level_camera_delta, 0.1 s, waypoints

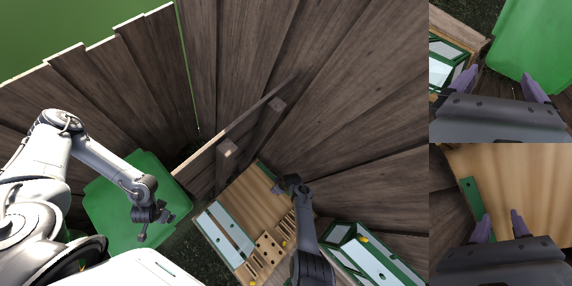R 350 964 134, 0 100 0, -77 0 -63, 44. L -227 784 7, 0 100 0, -88 0 48, 94. Base. Camera 1019, 0 92 40, 100 0 0

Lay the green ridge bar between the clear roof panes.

R502498501500500500500 L502499502 B539471525
